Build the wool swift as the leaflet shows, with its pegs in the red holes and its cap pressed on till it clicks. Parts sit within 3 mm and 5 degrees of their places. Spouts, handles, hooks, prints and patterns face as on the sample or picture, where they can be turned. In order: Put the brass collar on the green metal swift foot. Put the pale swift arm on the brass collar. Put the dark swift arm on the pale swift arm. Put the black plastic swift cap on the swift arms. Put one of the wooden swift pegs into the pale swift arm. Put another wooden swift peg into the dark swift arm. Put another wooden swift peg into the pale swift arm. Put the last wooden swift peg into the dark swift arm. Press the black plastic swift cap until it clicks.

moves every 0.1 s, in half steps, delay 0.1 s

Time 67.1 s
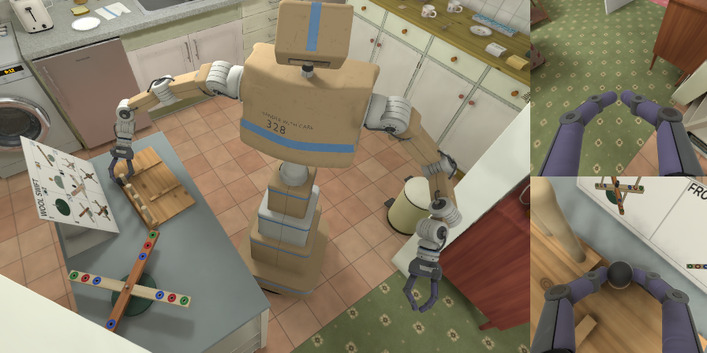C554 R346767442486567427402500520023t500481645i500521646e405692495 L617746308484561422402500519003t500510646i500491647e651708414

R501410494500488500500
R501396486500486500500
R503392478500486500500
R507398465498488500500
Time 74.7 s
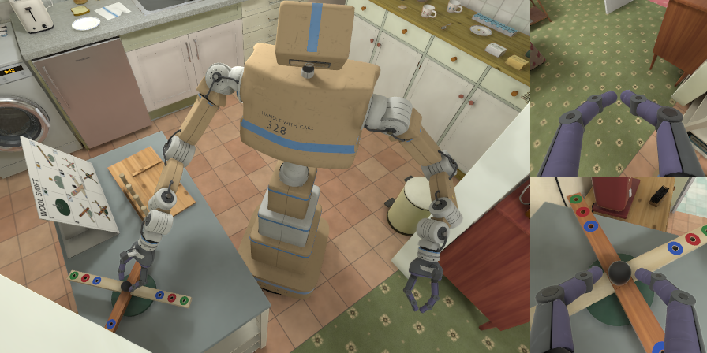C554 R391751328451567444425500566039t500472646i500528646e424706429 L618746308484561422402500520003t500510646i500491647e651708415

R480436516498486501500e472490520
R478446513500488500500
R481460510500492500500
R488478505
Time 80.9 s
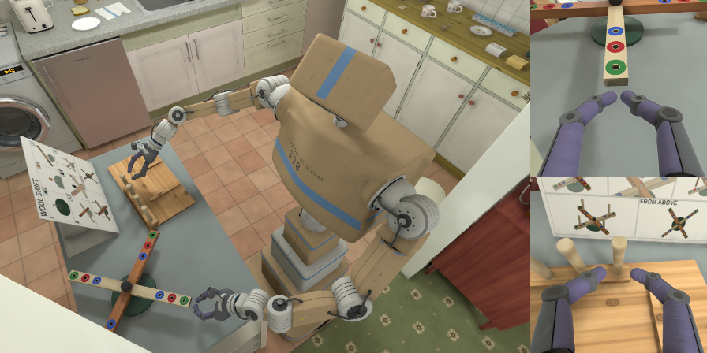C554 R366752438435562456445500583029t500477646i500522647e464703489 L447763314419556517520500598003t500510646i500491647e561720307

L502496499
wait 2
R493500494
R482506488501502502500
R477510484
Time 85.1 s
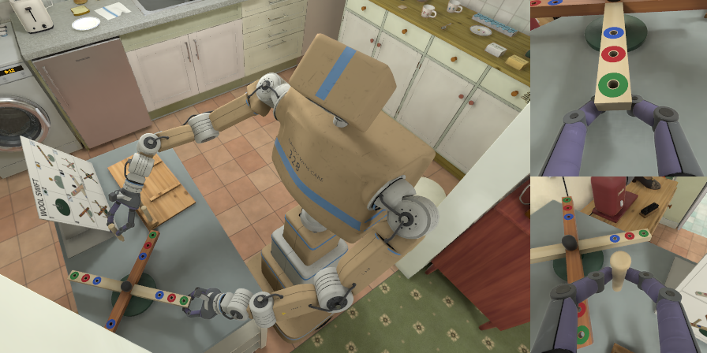C554 R378735363463562431412500547010t500487645i500513646e447697448 L436769317419556517521500598000t500506645i500495646e548715311

R568496414500482500500
R574498415500482500500
R576500417500482500500
R578500424500482500500
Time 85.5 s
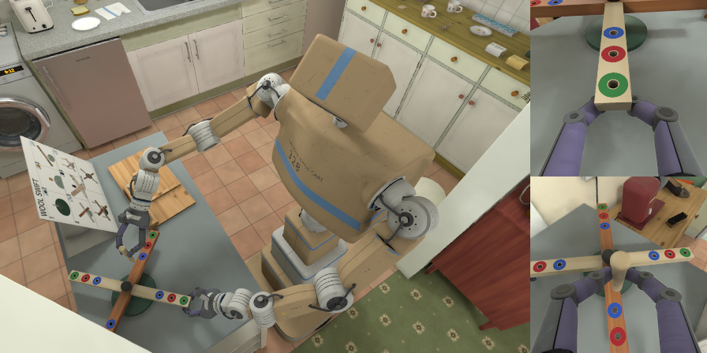C554 R393735344472562427406500535009t500487645i500513646e448697439 L436769317419556517521500598000t500506645i500495646e548715311

R581500429500482500500
R584502434500482500500
R590504435500482500500
R585506445498484500500
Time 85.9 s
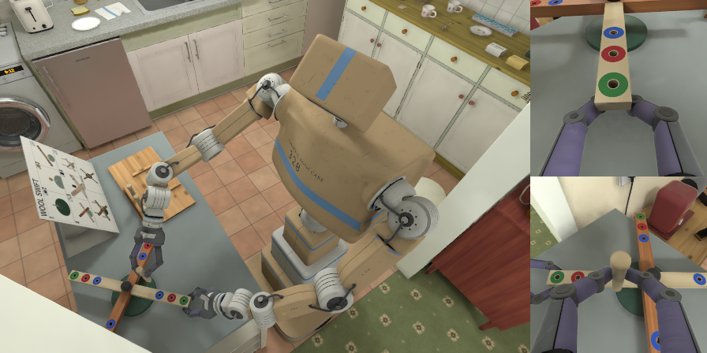C554 R410737328482562424403500522009t500487645i500513646e452699429 L436769317419556517521500598000t500506645i500495646e548715311

R579508453498486500500
R561512468500488500500e513502479 L504496501
R540512481500492500500e506498485
R520506493
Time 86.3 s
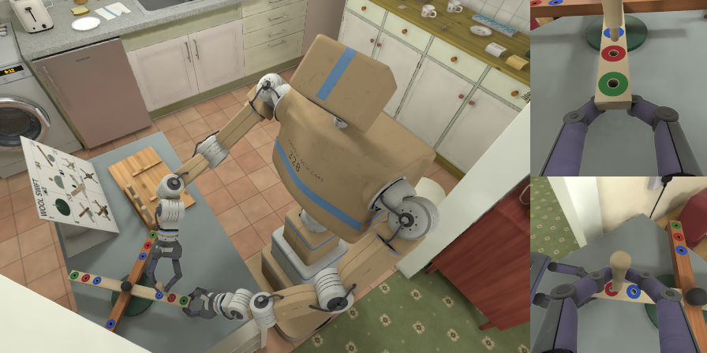C554 R424739319490562422401500513009t500487645i500513646e457701424 L437768316419556517521500598000t500506645i500495646e548715311

hold
hold
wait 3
R501496504 L503494503
hold
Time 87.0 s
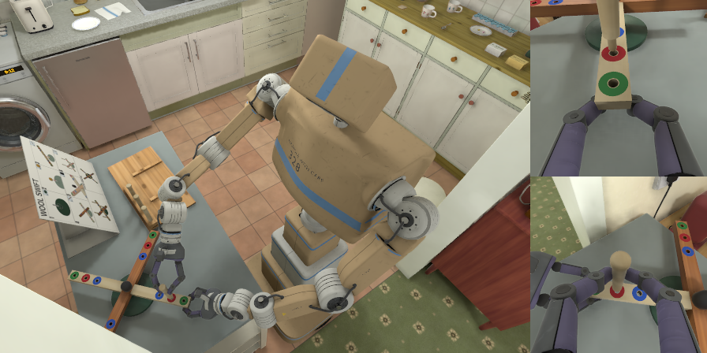C554 R426740318490562422401500512009t500487645i500513646e457702423 L437768316419556517521500598000t500506645i500495646e548715311

hold
hold
R503502503500500502500
R503506503499500504500
R504508501
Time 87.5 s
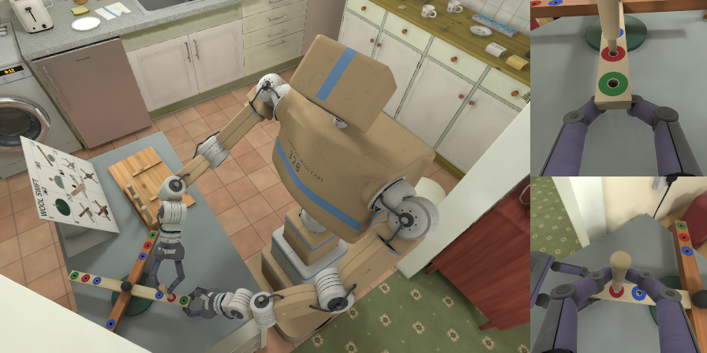C554 R426740319490562422401499512009t500487645i500513646e457702424 L437768317419556517521500598000t500506645i500495646e548715311

R504508501
R503506503
hold
hold
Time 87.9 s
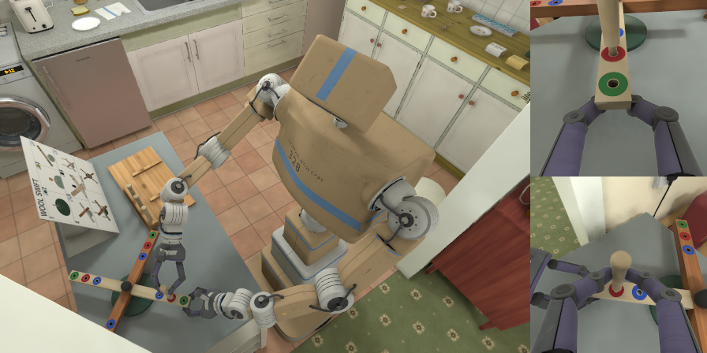C554 R426742319489561422401498512009t500487645i500513646e458703424 L437768317419556517521500598000t500506645i500495646e548715311

hold
R504504501 L502494500
R502510500 L502492500
R504514501 L501490502t500485493i500522488
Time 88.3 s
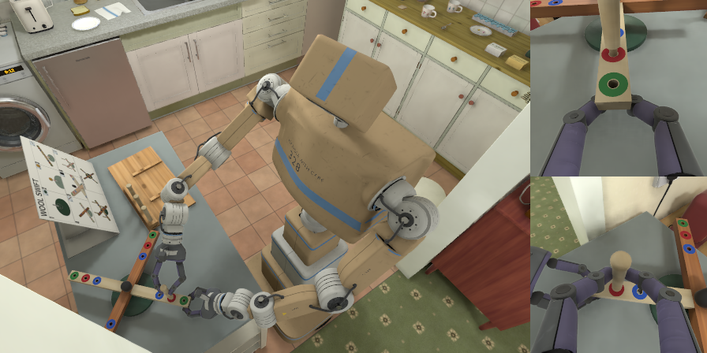C554 R426743319489561422401498512009t500487645i500513646e458703424 L437768317419556517521500598000t500506645i500495646e548715311

R503514503 Lt500482491i500526485
R503510503 Lt500480489i500530482
Lt500477487i500533478
Lt500475484i500536474
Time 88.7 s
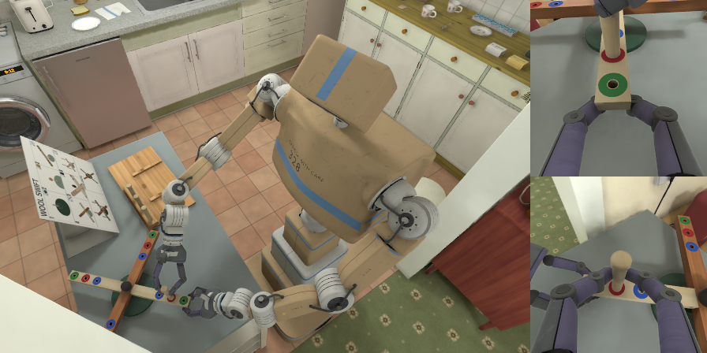C554 R426745319489561421401498512009t500487645i500513646e459704424 L437768317419556517521500598000t500505645i500495646e548715311

Lt500473482i500539470
hold
R503498503 L504496501
Rt500521489i500468482 L504500501t500474483
Rt500507497i500488495
R502496500t500499500i500501500
Rt500497500i500503500
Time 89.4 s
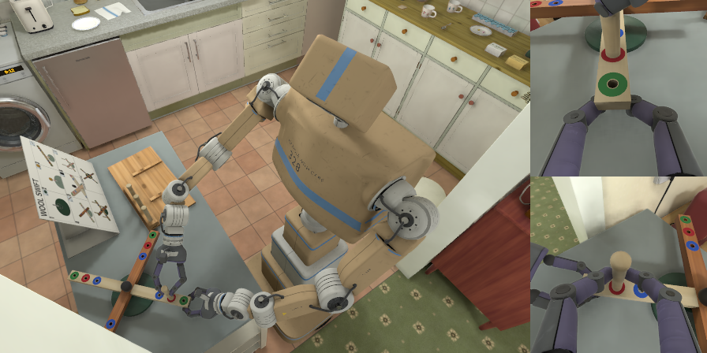C554 R426745319489561422401498512010t500487645i500513646e459704424 L437768317419556517521500598000t500504645i500495646e548715311

Rt500496500i500505500
Rt500494500i500506500
hold
Rt500498500i500503500
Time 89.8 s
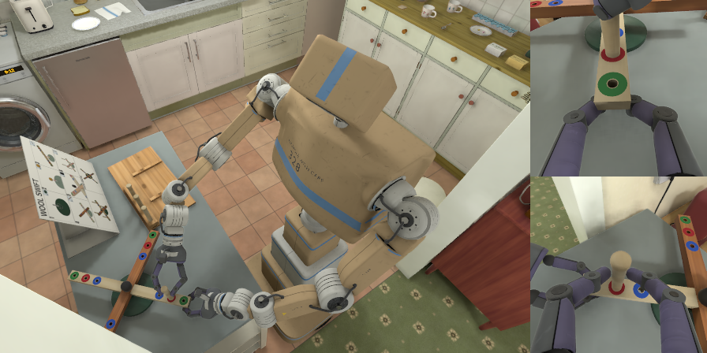C554 R426745319489561422401498512020t500481645i500518646e458704424 L437768317419556517521500598000t500504645i500495646e548715311

R504496501i500501500 L504498501t500480488i500531479
R502500492 L513502499t500493497i500512495
R500508484500500498500t500505500i500495500 L523504497t500501500i500499500
R501520480t500509500 L539502493t500503500i500497500
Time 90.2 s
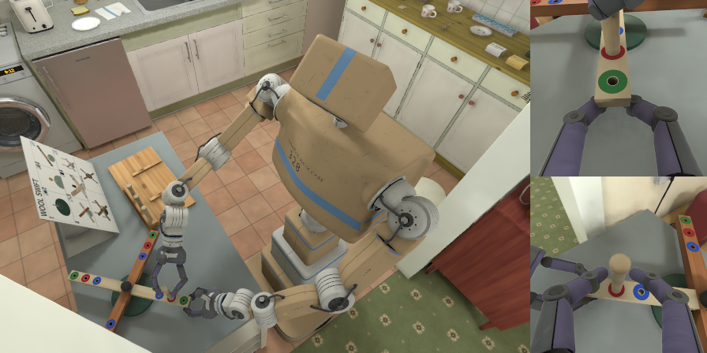C554 R425746317490561422401499512025t500479646i500521647e459704423 L438769317419556517521500598000t500505646i500494647e549716311

R502532484t500504501i500495500 L547494491
R503538495t500504500i500495500 L541482493t500502500i500498500
R503538505t500502500i500495500 L530472497i500499500e529504482
R504524517500502500500t500508497i500490496 L521468499t500502500
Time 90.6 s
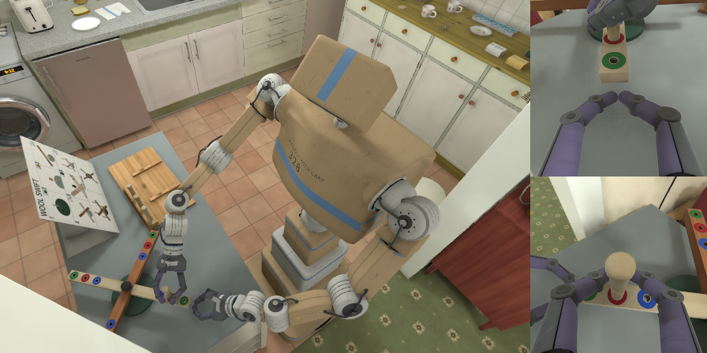C554 R425754314490562422401499512012t500486646i500515647e460701418 L446767315419556517521500598000t500508645i500491647e558720309

R506504526t500501500i500498500 L513470499
R506496543500504498500t500507498i500489496 L506480499t500501500
R505496557502506499500t500507497i500489495
R497498580504510499500t500508497i500488495
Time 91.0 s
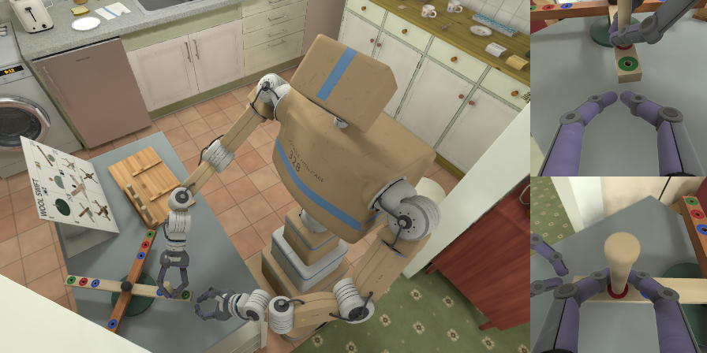C554 R426756321489562423401500514000t500491645i500507645e461706423 L448763314419556517521500598002t500510646i500491647e562720306

R488496594502512499500t500505498i500492497e496530585
R473496603502512499500t500500499i500498499e490518584
R459496599504512499500t500491501i500510502e488504573
R445496592504512499500t500485502i500517503
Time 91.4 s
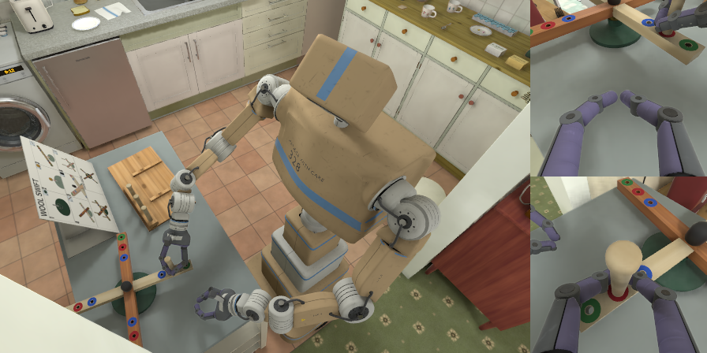C554 R422756341482564425403500523000t500491644i500505644e461713441 L448763314419556517521500598002t500510646i500491647e562720306

R435496581504512499500t500486502i500517503
R434498568504510499500t500492501i500511501
R435496554504510499500
R443496540502508499500
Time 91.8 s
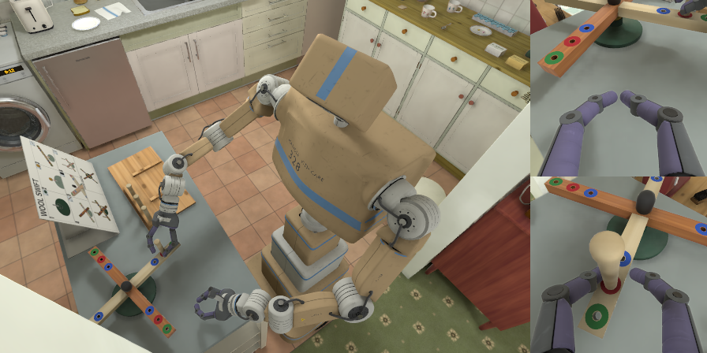C554 R408756357477567429405500531028t500477646i500522647e457711451 L448763314419556517521500598002t500510646i500491647e562720306

R450496529502508500500
R460496521502506500500
R468494515502504500500
R483492512502504500500
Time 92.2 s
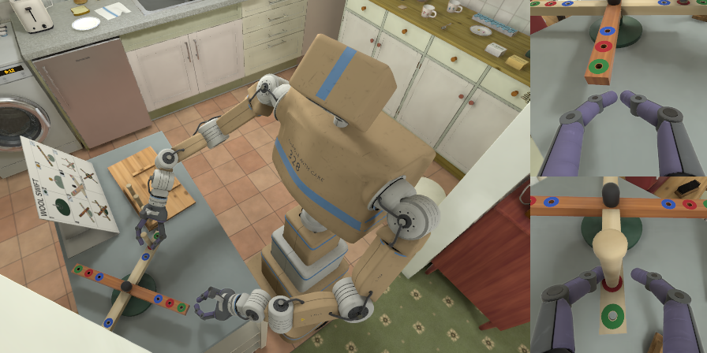C554 R398756363474568431406500535030t500477646i500523646e454707452 L448763314419556517521500598002t500510646i500491647e562720306

R495486513
R512474526500502500500
R526458539498504500500
R529446558496510501500e514506571
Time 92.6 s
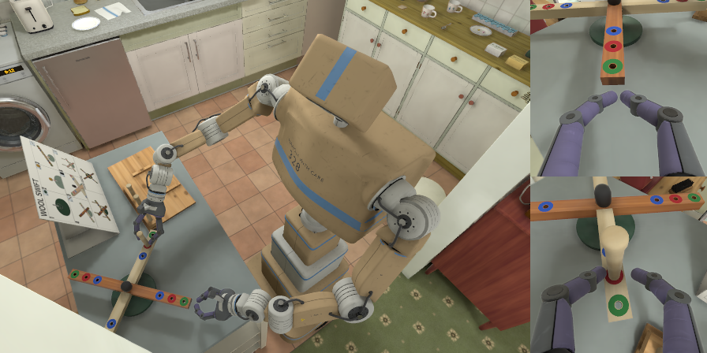C554 R396752368472568432407500538030t500477646i500523646e453706454 L448763314419556517521500598002t500510646i500491647e562720306

R523440576495516503500
R509446591493518502500
R494456599493518502500
R481470602495516503500
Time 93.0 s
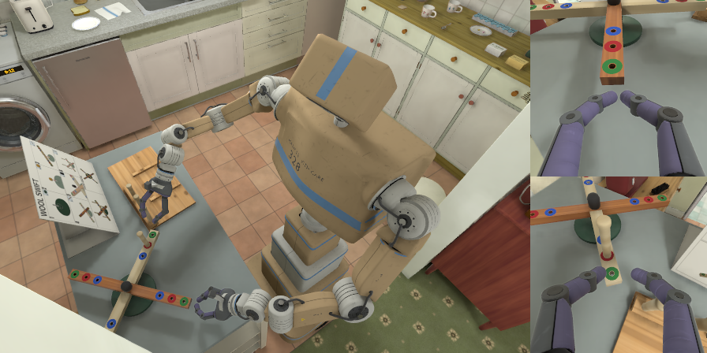C554 R399741385463565433412500548030t500477646i500523646e457707472 L448763314419556517521500598002t500510646i500491647e562720306

R469484602495516503500
R461498602495516503500
R458508599498514501500
R453520592500514502500
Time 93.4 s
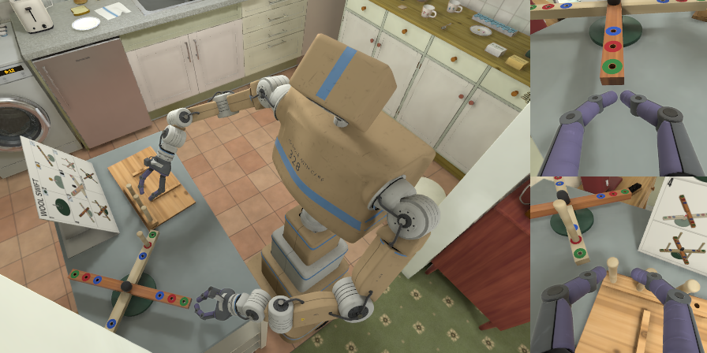C554 R393739404455562436418500557030t500477646i500523646e463703488 L448763314419556517521500598002t500510646i500491647e562720306

R448528586500512502500
R449536574500510500500
R453540559500510500500
R463534534
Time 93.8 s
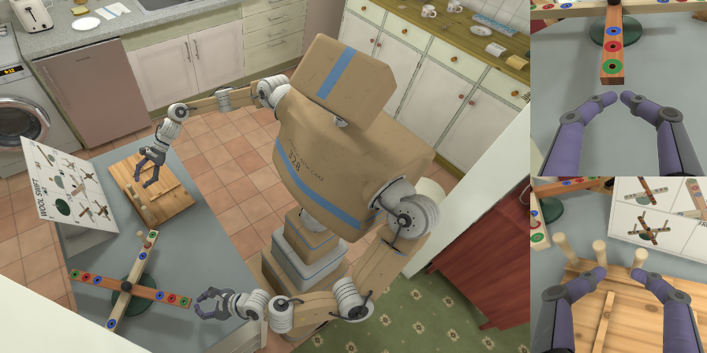C554 R380746424449561439423501564030t500477646i500523646e465701492 L448763314419556517521500598002t500510646i500491647e562720306

R474524514502504500500
R489510503
R500502500
hold
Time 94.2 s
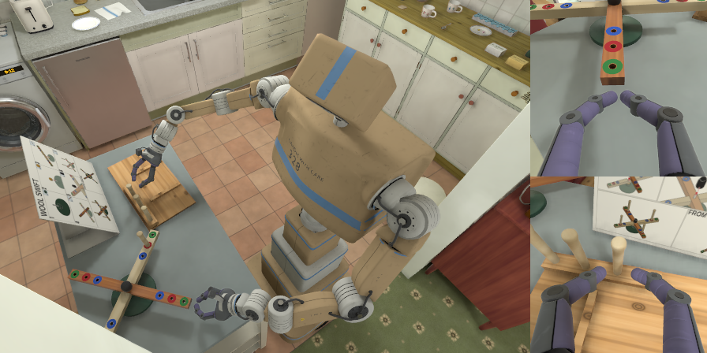C554 R375751428448562441425500566030t500477646i500523646e462701489 L448763314419556517521500598002t500510646i500491647e562720306

hold
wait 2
R505494497
hold
hold
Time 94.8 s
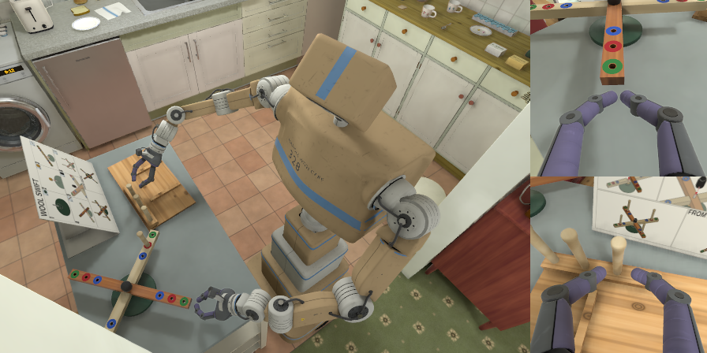C554 R375751428448562441425500566030t500477646i500523646e463701489 L448763314419556517521500598002t500510646i500491647e562720306

hold
R496502491
R488510481
R483514477
R485512478
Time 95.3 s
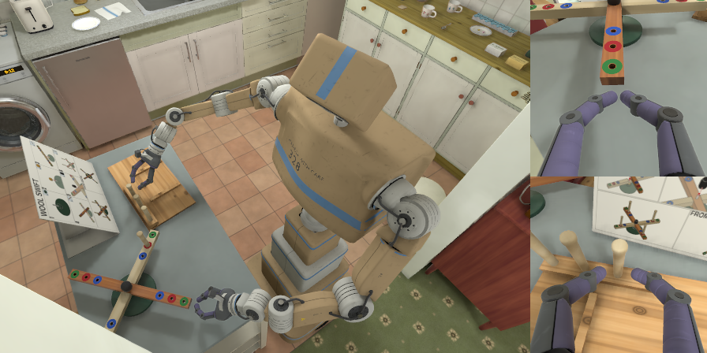C554 R374752426448561441425500566030t500477646i500523646e461702487 L448763314419556517521500598002t500510646i500491647e562720306

R486510480
R490508483
R494502490
hold
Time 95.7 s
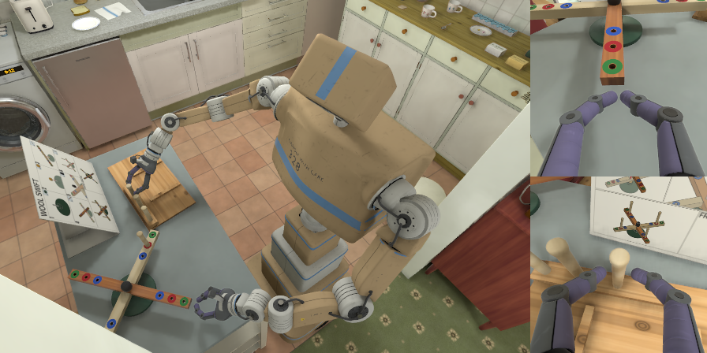C554 R369756421448562441425500566030t500477646i500523646e458703481 L448763314419556517521500598002t500510646i500491647e562720306

R504496499
Rt500505500i500496500
hold
Rt500505500i500496500
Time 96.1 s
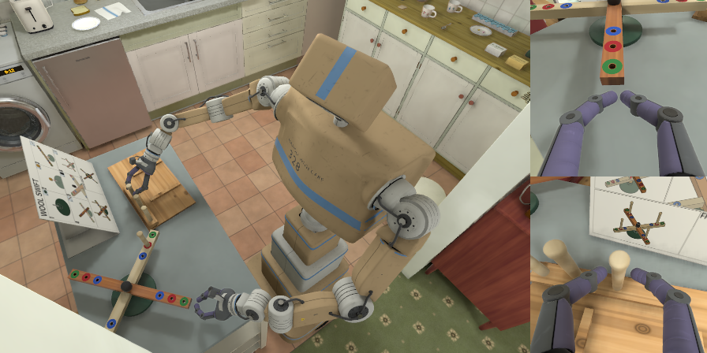C554 R369756421448562441425500566026t500479646i500522646e457703480 L448763314419556517521500598002t500510646i500491647e562720306

Rt500505500i500496500
Rt500505500i500496500
Rt500505500i500496500
Rt500505500i500496500
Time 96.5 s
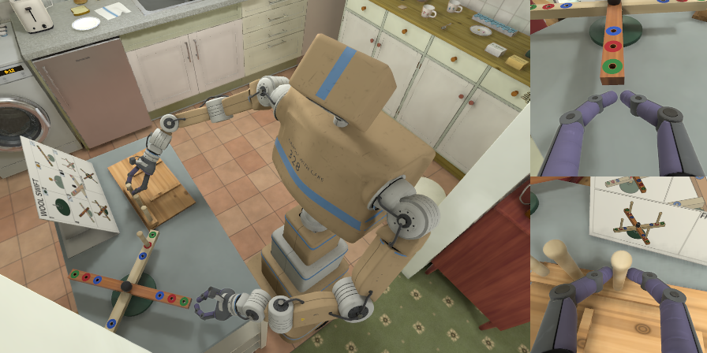C554 R369756421448562441425500566015t500485646i500517646e457703480 L448763314419556517521500598002t500510646i500491647e562720306

Rt500505498i500493498
Rt500515492i500477489
Rt500525486i500463478
R504492501t500527484i500460474 L502500500t500496501i500505500
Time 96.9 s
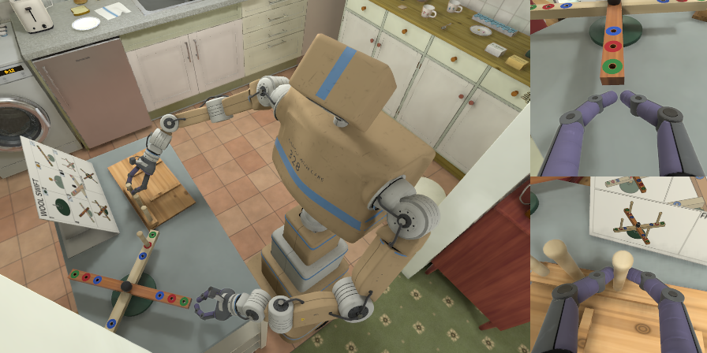C554 R369756421448562441425500566011t500488645i500515646e457703480 L448763314419556517521500598002t500510646i500491647e562720306

R504478499 L498512500
R504462499 L494526499t500495500
R503450495 L484530498t500495498i500507497
R502444484500498500500e485478503 L475526500498500501500i500507497
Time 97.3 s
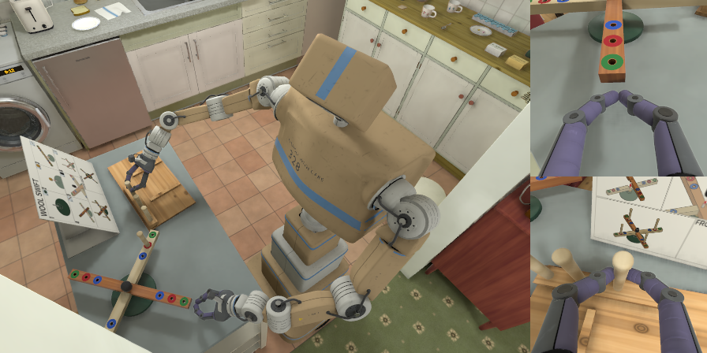C554 R369751421448562441425500566009t500489645i500515646e457702481 L446767314419556517521500598000t500507647i500493647e560720307

R501446461500494500500 L466514506
R502450439500490500500 L463504509500500500500t500496498
R508458416500488500500 L469494507
R511464404500486500500 L483486502
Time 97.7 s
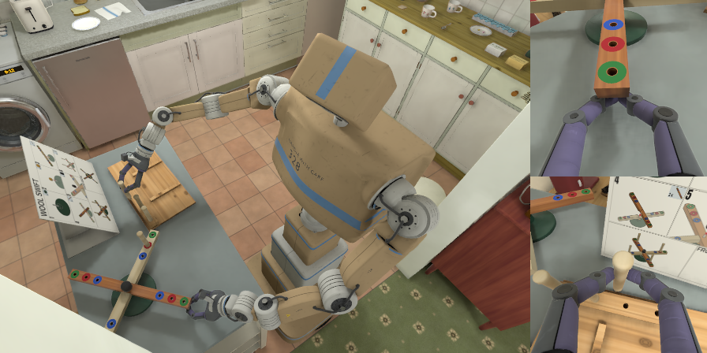C554 R369741411451562439422500563009t500489645i500515646e454698479 L438770316419556517521500598000t500506646i500494647e551716310

R516468399500484500500 L494488501
R523472397500484500500
R529478398500482500500 Lt500487493i500521489
R532482403500482502500 Lt500476486i500535477
